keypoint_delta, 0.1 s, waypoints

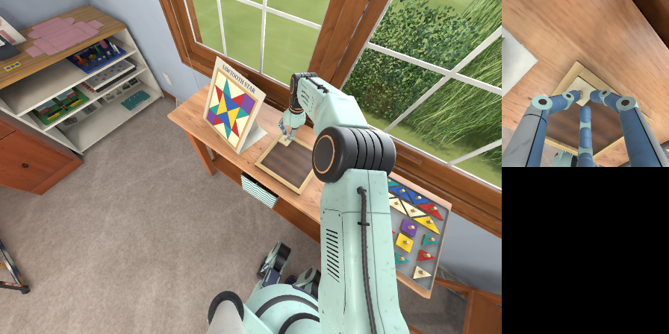R 176 624 476, 2 100 -2, 88 -3 -48, 19, tips 0 -17 147, 14 8 147, -16 9 146. Base. Camera 689, 0 90 44, 100 0 0

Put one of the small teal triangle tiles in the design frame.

R535487450500501507501501492t500499500i502501500m499500500 B500500500
